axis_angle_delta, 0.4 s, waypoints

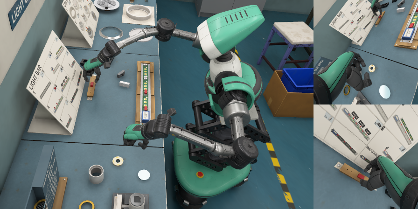R 755 -25 829, -1 -1 -100, 100 0 -1, 15, tips 15 26 125, 15 68 125, 6 43 74, -10 40 66, -22 39 60. L 523 443 921, -1 0 -100, -83 56 1, 11, tips 17 -29 106, 18 -65 108, 7 -44 74, -10 -40 66, -21 -39 59. Base. Camera 569 1169 1852, -10 -71 -69, -99 2 12

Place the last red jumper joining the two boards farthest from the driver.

right position: -0.1 0.0 -1.3; rotation: 0.71 -0.71 -0.01 0.7; gripper: 0.9; thumb: 0.0 0.6 0.0; index: 0.0 -0.3 0.0; middle: 0.0 0.0 0.0; little: 0.0 0.0 0.0
left position: 0.0 0.0 0.0; gripper: 1.0; thumb: 0.0 0.0 0.0; index: 0.0 0.0 0.0; middle: 0.0 0.0 0.0; ring: 0.0 0.0 0.0; little: 0.0 0.0 0.0
base: 0.0 0.0 0.0
